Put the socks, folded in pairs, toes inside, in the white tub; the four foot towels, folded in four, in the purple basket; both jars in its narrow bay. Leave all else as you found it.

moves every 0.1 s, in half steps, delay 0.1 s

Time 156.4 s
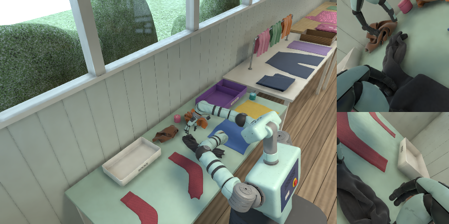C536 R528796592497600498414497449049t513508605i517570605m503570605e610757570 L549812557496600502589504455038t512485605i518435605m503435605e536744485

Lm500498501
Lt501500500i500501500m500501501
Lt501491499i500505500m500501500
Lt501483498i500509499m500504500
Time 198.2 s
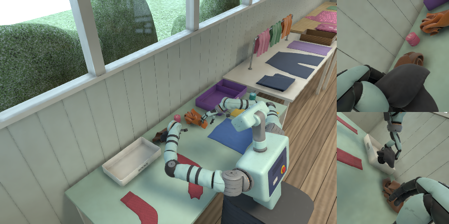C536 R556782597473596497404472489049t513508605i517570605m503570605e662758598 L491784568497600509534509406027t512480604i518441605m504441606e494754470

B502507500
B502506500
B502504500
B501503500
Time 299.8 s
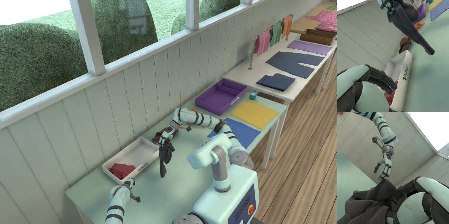C536 R483747506479596483425473440005t514534602i518552605m504552605e569748544 L439772453501597526495526404043t513488605i518433605m504432606e440730347

R513526509499500502500 L512502513
R513524511 L512502513
R515524511498498501500 L510502514e492498519
R515524511499498502500 L510502514
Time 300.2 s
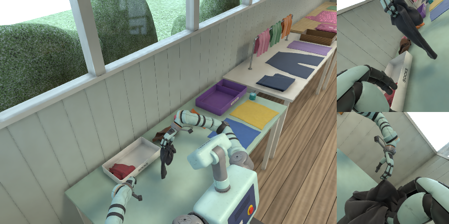C536 R486752508477596482425471440005t514534602i518552605m504552605e573753544 L441772456501597526494526404043t513488605i518433605m504432606e438731349

R516526512499500502500 L512504513
R518526514 L512504513
R518524514498500501500 L512502513
R519526516 L512502513500502500500
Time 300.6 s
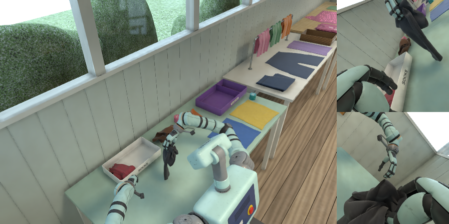C536 R489757511476595481426469440005t514534602i518552605m504552605e579757545 L443773459501597526495526404043t513488605i518433605m504432606e437731353

R521526517 L512504513
R523526519499500502500 L514504515500502500500
R526526520 L514502515500504500500
R526526522 L512502515
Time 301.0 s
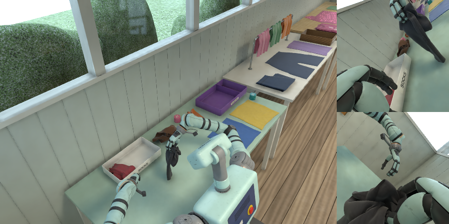C536 R493763515475595480426468441005t514534602i518552605m504552605e585761544 L445774463502597526493526404043t513488605i518433605m504432606e435732357

R527526524 L512504515500504500500
R527526524501500502500 L514504515500506500500
R527526524499500502500 L514504513502506499500
R529526523 L514504513502506499500
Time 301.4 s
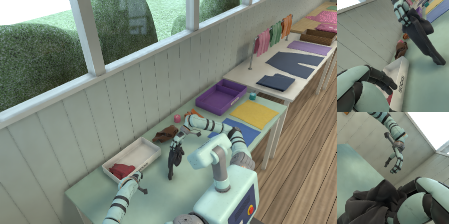C536 R498768520474594480426467441005t514534602i518552605m504552605e592764543 L448775466503597525490525404043t513488605i518433605m504432606e434733361

R529524523 L512504513500504500500
R527524524 L512502513500504500500
R527526524 L514502513501504502500
R526524522 L514502513501504502500
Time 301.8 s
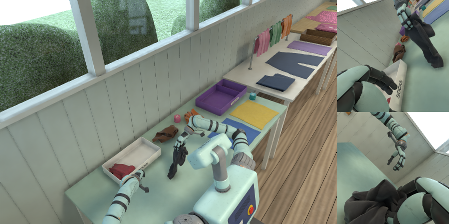C536 R505775526473594479427466441005t514534602i518553605m504552605e599766541 L451775470504597526486526404043t513488605i518433605m504432606e432734365

R526524522 L513502511500504500500
R526524520 L513502511
R526524520500500500500 L513502511500502500500
R526522520 L511502512500504500500
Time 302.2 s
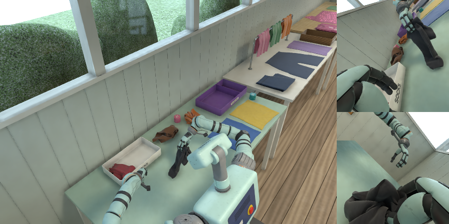C536 R511780531473594479427466441005t514534602i518553605m504552605e605768539 L453776473504597525484526405043t513488605i518433605m504432606e431735368

R526522520 L511502512
R526524520 L513502511502502499500
R526524520 L513502511502502499500
R526522520 L513502511500504500500
